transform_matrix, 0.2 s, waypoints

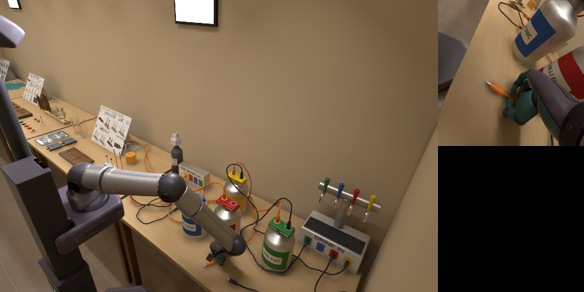R 364 -394 788, 0 0 -100, 35 94 0, 9, tips 18 30 106, 18 64 108, 6 43 74, -10 40 66, -21 39 60. Base. Camera -242 -871 1809, 69 54 -49, 63 -78 1
matrix: -0.937 0.350 0.001 0.364 0.350 0.937 0.004 -0.394 0.001 0.004 -1.000 0.788; gripper: 0.009; thumb: 0.018 0.030 0.106; index: 0.018 0.064 0.108; middle: 0.006 0.043 0.074; ring: -0.010 0.040 0.066; little: -0.021 0.039 0.060
base: 0.000 0.000 0.000

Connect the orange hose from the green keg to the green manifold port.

matrix: -0.937 0.351 0.003 0.365 0.351 0.937 0.002 -0.394 -0.002 0.003 -1.000 0.781; thumb: 0.018 0.029 0.106; index: 0.017 0.064 0.108; middle: 0.006 0.044 0.075; ring: -0.010 0.040 0.067
